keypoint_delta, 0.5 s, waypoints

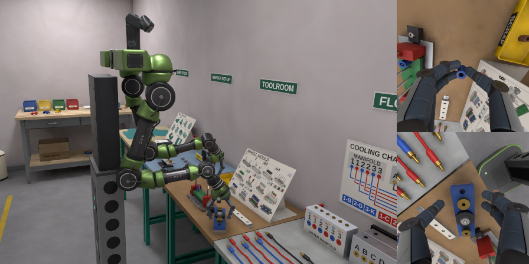R 116 721 1306, 0 100 0, -100 0 8, 69, tips 0 -44 145, 12 42 147, -12 43 147. L 125 692 1748, 0 100 0, 84 0 54, 9, tips 0 12 145, 12 -12 145, -12 -15 146. Base. Camera 1660, 0 24 97, 100 -2 0

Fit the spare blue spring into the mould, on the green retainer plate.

R500500499505501501496501501t500499500i500500500m500500500 L465436410492501494507500503t500496499i500500500m500506498 B500500500
